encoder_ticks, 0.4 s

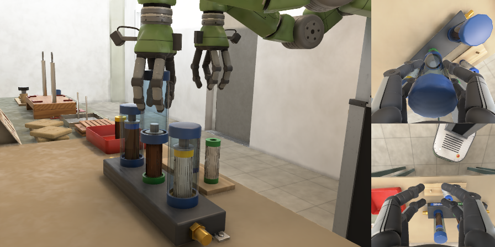R joints -10 -55 96 76 111 158 12, 364 -147 223, 0 0 -100, -34 94 0, 33, tips 18 -24 146, 18 24 146, -18 24 146, -18 -24 147. L joints -16 -1 88 13 43 -125 126, 538 64 202, 0 0 -100, -41 -91 0, 35, tips 19 25 145, 18 -26 145, -18 -26 145, -18 26 145. Torso joints 806. Base. Camera 617 707 300, -21 -95 -21, -98 21 3
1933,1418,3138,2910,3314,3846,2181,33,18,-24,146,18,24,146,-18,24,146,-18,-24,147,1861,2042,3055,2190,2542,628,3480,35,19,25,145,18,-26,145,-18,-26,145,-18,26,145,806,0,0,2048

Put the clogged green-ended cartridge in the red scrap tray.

1880,1530,3118,2823,3302,3858,2222,33,18,-24,146,18,24,146,-18,25,146,-18,-24,147,1896,2074,3147,2137,2624,504,3527,21,18,-14,123,20,27,110,-16,27,109,-16,-27,108,806,0,0,2048
